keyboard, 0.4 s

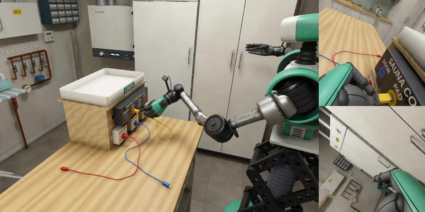R 604 258 1470, -100 1 -2, -2 2 100, 96, tips 15 -12 123, 21 106 124, 4 106 125, -13 107 122, -28 104 102. L -85 507 1016, -83 50 25, 25 -5 97, 0, tips 14 -39 126, 17 -48 125, 7 -44 69, -10 -41 61, -21 -40 56. Base. Camera 1540, 1 43 91, 100 -1 0

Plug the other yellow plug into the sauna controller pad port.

R> d5 L> a4 f1 s1
